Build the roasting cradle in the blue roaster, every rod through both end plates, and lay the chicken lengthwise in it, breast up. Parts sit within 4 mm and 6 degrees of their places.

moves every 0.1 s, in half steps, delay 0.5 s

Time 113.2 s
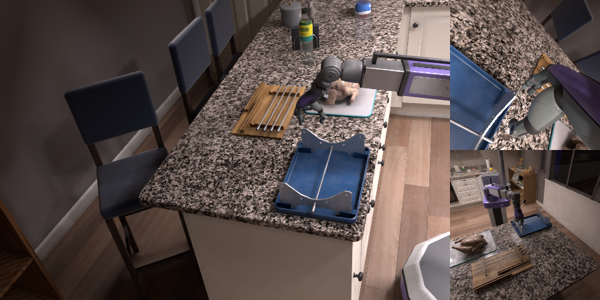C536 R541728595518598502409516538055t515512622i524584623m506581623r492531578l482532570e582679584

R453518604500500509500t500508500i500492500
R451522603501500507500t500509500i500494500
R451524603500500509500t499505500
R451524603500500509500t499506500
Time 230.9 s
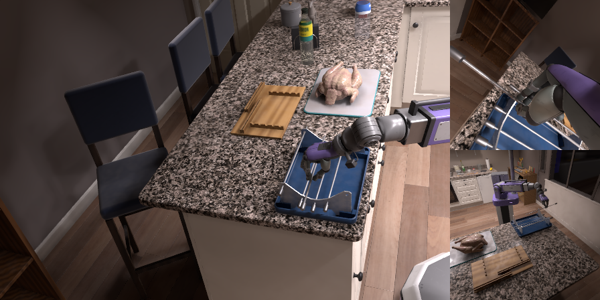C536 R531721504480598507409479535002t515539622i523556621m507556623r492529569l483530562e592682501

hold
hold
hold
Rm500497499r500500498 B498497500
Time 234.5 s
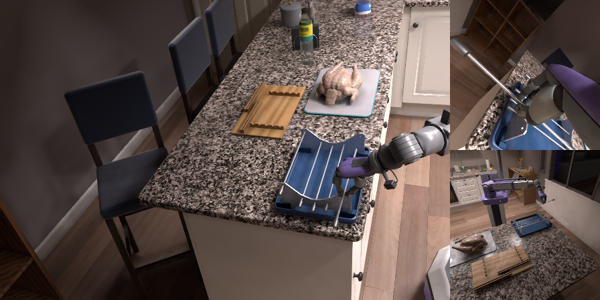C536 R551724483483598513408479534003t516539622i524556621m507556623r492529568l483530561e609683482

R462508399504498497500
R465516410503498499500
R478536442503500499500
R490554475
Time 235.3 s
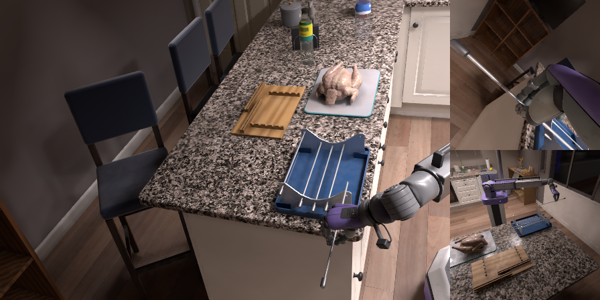C536 R535728443485597519407480531003t516539622i524556621m507556623r492529568l483530561e590686443

hold
R501496503t499506498m499496498
hold
hold
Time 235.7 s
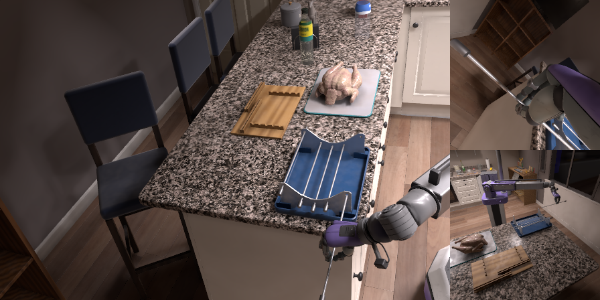C536 R534739440485597520407479531003t516539622i524556621m507556623r492529568l483530561e589696441

R502502505
R503504508
R503504511
R505500512
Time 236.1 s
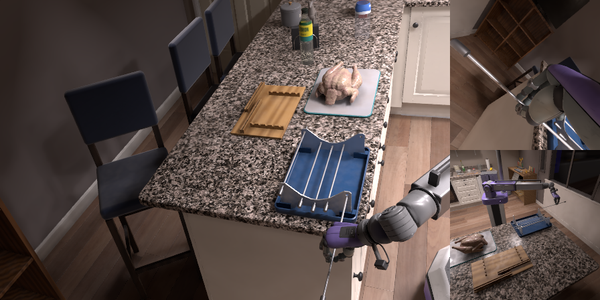C536 R534739441485597519407480531003t515538622i524556621m506556623r492529568l483530561e589696441

R505498512
R505496512
hold
hold
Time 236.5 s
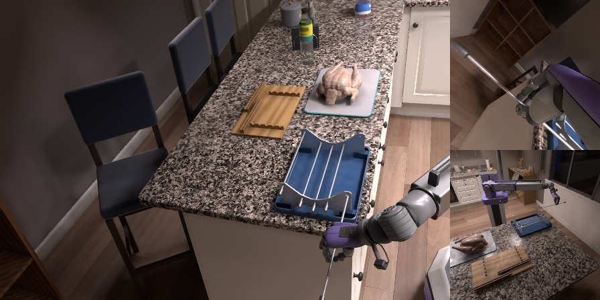C536 R534740442485597519407480531002t515538622i524556621m506555623r492529568l483530561e589697442

hold
R498498495
R496498487
R496498487
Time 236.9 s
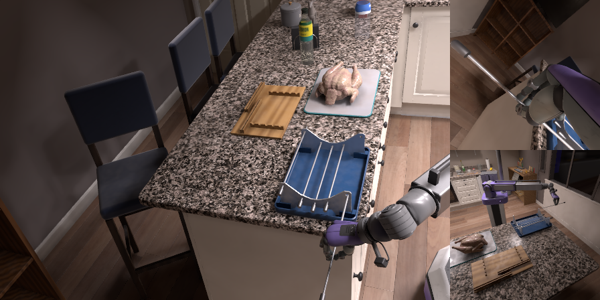C536 R535740443485597519407480531002t515538622i524556621m506555623r492529568l483530561e590697444

hold
hold
hold
R499498506
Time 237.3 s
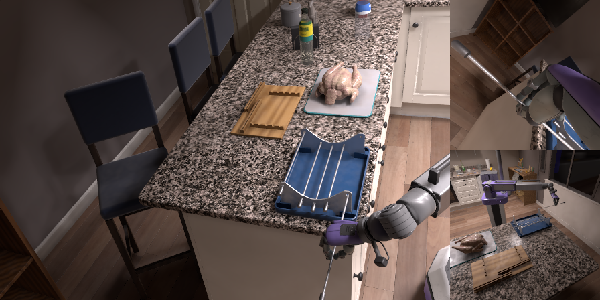C536 R535740443485597519407480531002t515538622i524556621m506555623r492529568l483530561e590697444

R499502511
R499502511
R503500508
R504496509
R503496511
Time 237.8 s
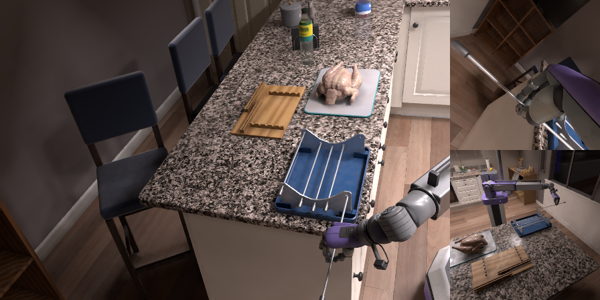C536 R534740442485597519407480531002t515538622i524556621m506555623r492529568l483530561e589697442

R503496508
hold
hold
R509496518
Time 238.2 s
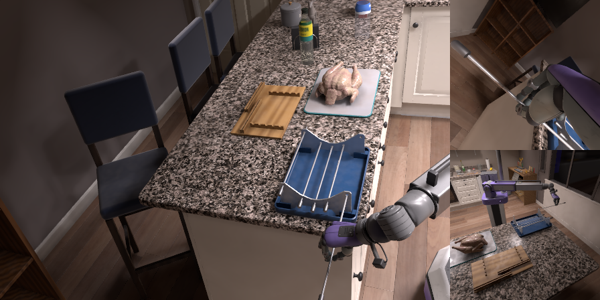C536 R534741443485597519407480531003t515538622i524556621m506555623r492529568l483530561e589697443

R517494536499498502500
R529492558
R535492572500498500500
R537494580504498497500
R537498586509500496500
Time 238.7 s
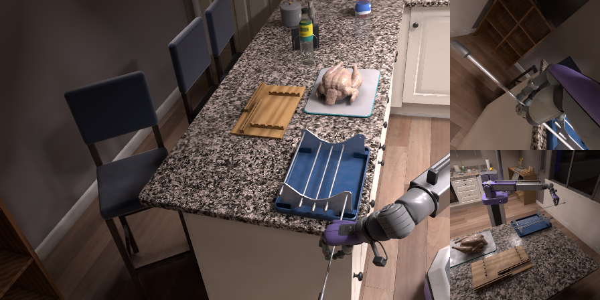C536 R534741444485597519407480531003t515538622i524556621m506555623r492529568l483530561e590697444

R536502588514500494500
R536504588517500493500
R536504588517500493500
R537504589517502493500
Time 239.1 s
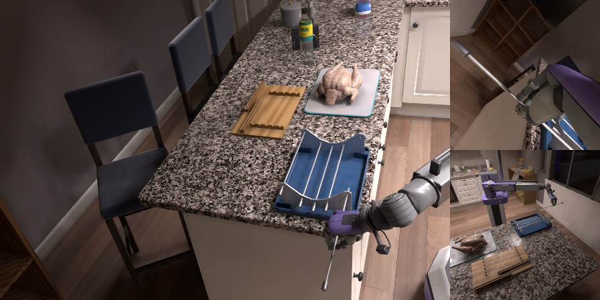C536 R539740453484597519407479530003t515538622i524556621m506555623r492529568l483530561e595697454

R536506588517500493500
R534506583520500492500
R523506559523500490500
R514506530529502488500t501507498i499496499m500498499
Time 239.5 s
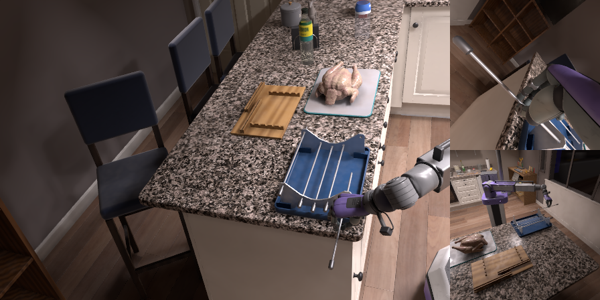C536 R546741472488595528406480528002t515538622i524556621m506555622r492529568l483530561e602698469

R504506509526502489500
R502506501520500492500
R500504500517500493500
R500504500517500493500
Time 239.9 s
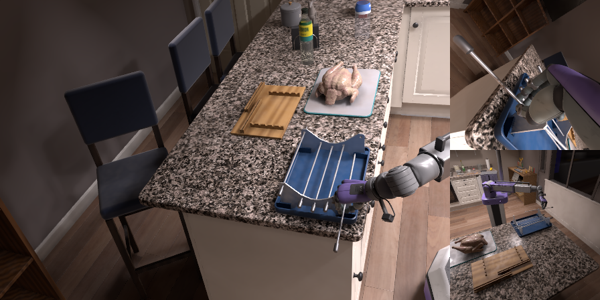C536 R552742487491592537405481526002t515538622i524556621m506555622r492529568l483530561e606699478

hold
R502500501t500505498i499497499r500500499
Rt500502500i500499500m500499500l501500500
R502500501500500500500t500499500i500501500m500501500r499500500l499500500
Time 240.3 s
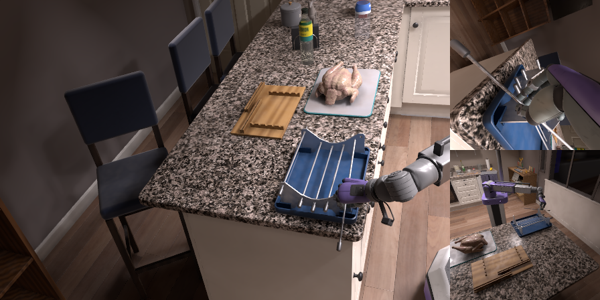C536 R554743492498586552404483523002t515538622i524556621m506555622r492529568l483530561e605702475

Rr499500500l500500501
R501500503t500499500i500501500m500501500r500500499l501500500
Rt500499500i500501500m500501500r501500500l501500500
Rt500497500i500503500m500503500
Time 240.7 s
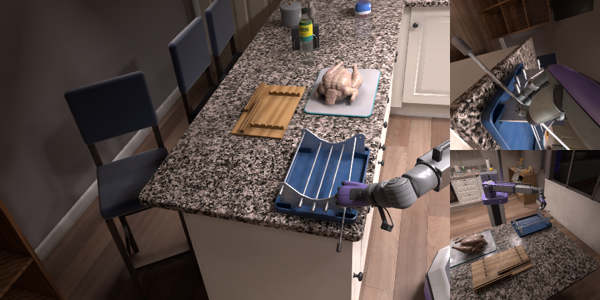C536 R554744492500581558404485522003t515538622i524556621m506555622r492529569l483530561e604704473

Ri500502500
Rt500496500i500504501m500504500r499500503l500500502
Ri500504501r499501504l500500505
Rm500502500r499502505
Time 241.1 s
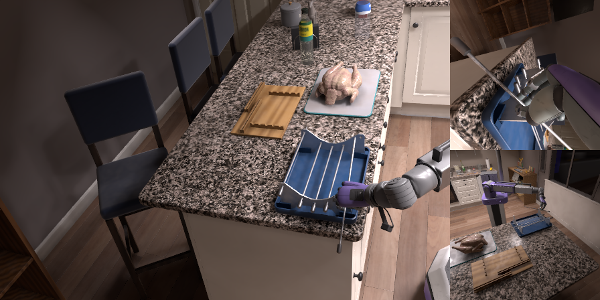C536 R554744492500581558404485522005t515537623i524558622m506557623r492529569l482530561e603704473

R502498501r499502504l501500504
Rr500501503l500501502
Ri500499500r500500502l500501502
Rr500500502l500501502
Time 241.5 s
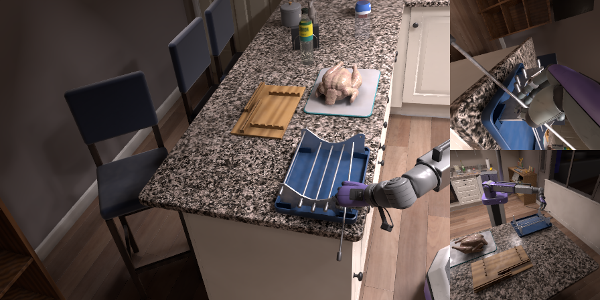C536 R554744492500581558404485522013t515533622i524562622m506561623r492529570l482530562e603704473

Rl500501502
Rr500500501l500501502
Rl500501502
R502490496l500501502
R502478488
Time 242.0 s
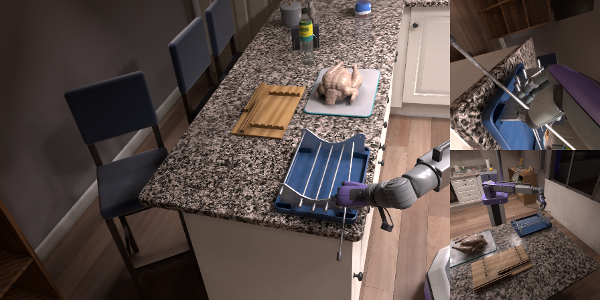C536 R554744492500581558404485522015t515532622i524563623m506562623r491531577l482531568e604704473

R502462483
R500446487
R503432506
R509420536
R519416564
R527422579
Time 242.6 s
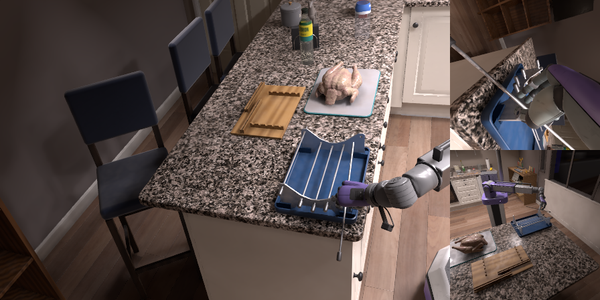C536 R554742491500581558404485522015t515532622i524563623m506562623r491531578l482532570e604703472

R530438574
R524456558
R517472536
hold
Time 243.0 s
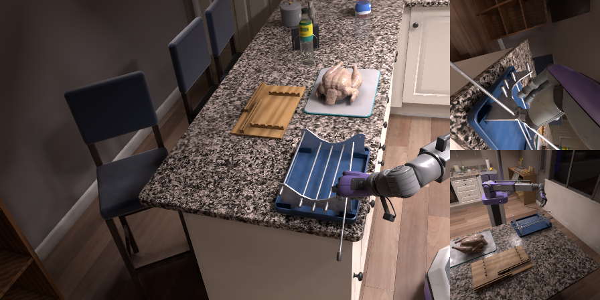C536 R555728493500581558404485522015t515532622i524563623m506562623r491531578l482532570e605689475

R503494506
hold
hold
Rt500499500i500502501
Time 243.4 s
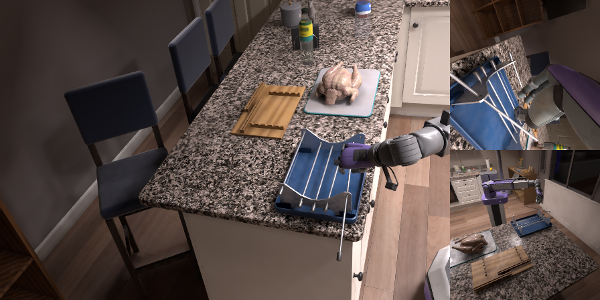C536 R560718506500582558404485522015t515532622i524563623m506562623r491531578l482532570e610681486

Rt499490502i499512502m500494496
Rt499476502i498526500m499484486
Rt500465500i496533497m499479477
Rt501470498i493528495m501484472
Rt500480497m501490479
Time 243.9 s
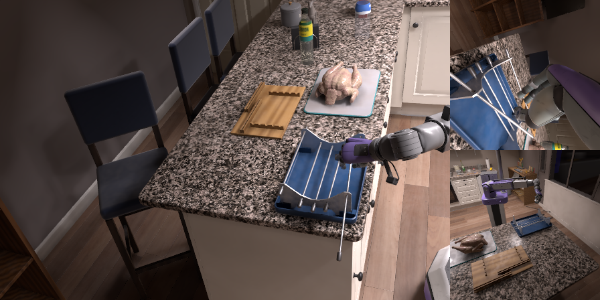C536 R560717507500581558404485522016t515532622i524563623m506562623r491531578l482532570e610681486

Rt500491498i496506498
Rm500498495
hold
R501500503498500499500t500503500i500497501
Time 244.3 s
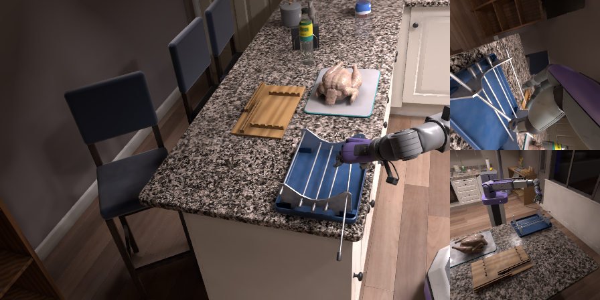C536 R560717507500581558404485522055t515499624i520597621m505541599r491531578l482532570e610681486

R501502507496504495500t500507500i500494502
R500504513492508489500t500510500i500491502
R498508517488512485500t500510500i499490502
R498512521485514481500t500509497i499491498
R497514523481516479500t500511489i500491492
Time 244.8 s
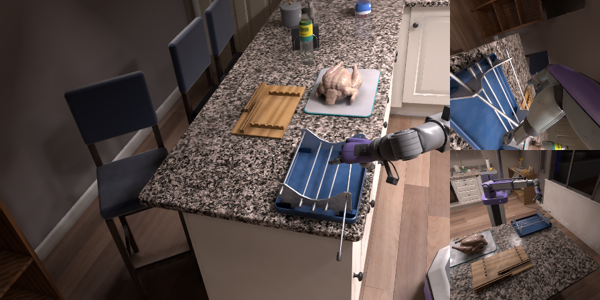C536 R560717507500581558404485522065t515490622i516603619m506536587r491531578l482532570e610681486

R498514526481516477500t500510487i500491487
R498516526481518477500t500509489i501491487
R501520525483514480500t501508493i502491492
R506528523489512487500t502509495i502490496
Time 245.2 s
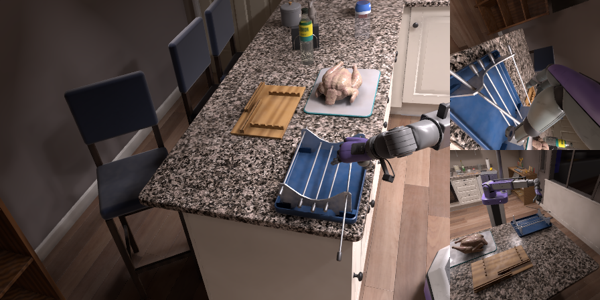C536 R560718508508584554404492527050t515500622i515594621m506536587r491531578l482532570e606680488

R513534523493506492500t501510497i501490499
R515536519t501510498i501491499
R513526514t501510499
R508512506i501495499
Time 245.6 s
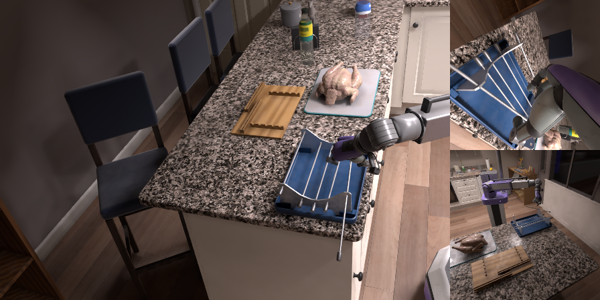C536 R560722513528587540409512539028t515515608i516579608m506536587r491531578l482532570e595677496

Rt500497500i500498499
Rt500496499i501496498m500499496r500499496l501499498
Rt500498500i500498500m501500500r499500500l500500501
Rt500503500m500501501r500500501
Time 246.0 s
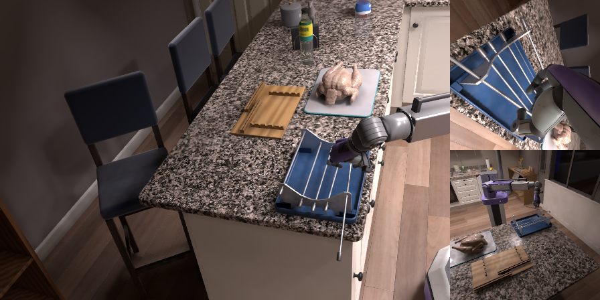C536 R562729517535587535411519541010t517527604i518568605m506536587r491531578l482532570e595681499

Rt500504500m500501502
Rt500501500i500499500
R504506502
R506512505t499500500r500500499
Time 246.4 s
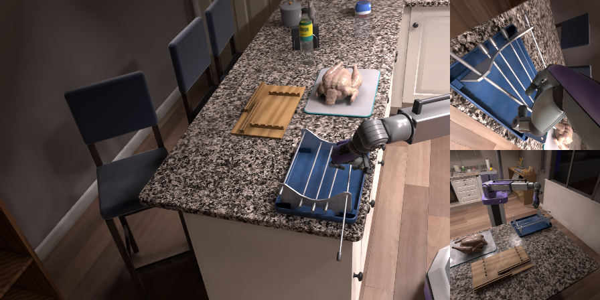C536 R563729517534587535411519541007t518527604i518564604m506536585r492531577l482532569e595682500

R510518507t500503499i500497499m500499499r500500498l501500499
R510518507t500501500i500501500m500500501r500500499l501500500
R506512505t500502500i500501500m500500501
hold
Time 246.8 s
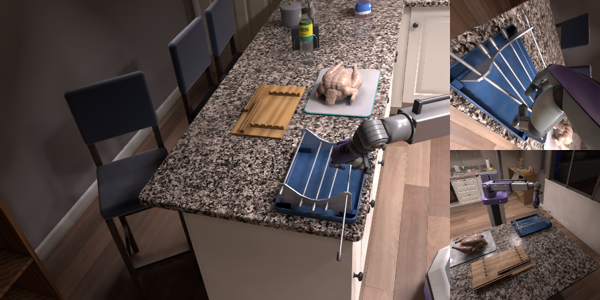C536 R563729517534587535411519541004t518530604i518563605m506536586r491531579l481532571e595682500

hold
Rt500502500i500497500
Rt500505500i500496499
Ri500495499
